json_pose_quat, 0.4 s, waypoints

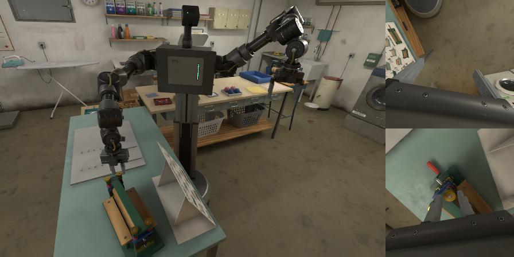R 654 -260 1016, -1 0 -100, -19 98 0, 34. L 428 485 1355, 0 0 -100, 0 100 0, 110. Base. Camera 1287 96 1668, -85 -2 -52, -6 100 5
{"right": {"position": [0.654, -0.260, 1.016], "rotation": [0.003, 0.094, -0.996, -0.002], "gripper": 0.034}, "left": {"position": [0.428, 0.485, 1.355], "rotation": [0.000, 0.000, -1.000, 0.000], "gripper": 0.110}, "base": [0.000, 0.000, 0.000]}

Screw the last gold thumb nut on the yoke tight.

{"right": {"position": [0.624, -0.260, 1.088]}, "left": {"position": [0.428, 0.485, 1.356]}}
